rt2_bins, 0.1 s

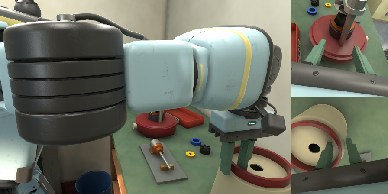R 496 -426 143, 0 0 -100, -100 -1 0, 30. L 486 118 83, -7 -88 -47, -100 8 -1, 60. Base. Camera 221 -727 399, 25 92 -30, 97 -25 3

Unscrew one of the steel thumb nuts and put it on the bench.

0 128 128 131 128 128 128 186 128 128 128 128 128 128 116 128 128 128
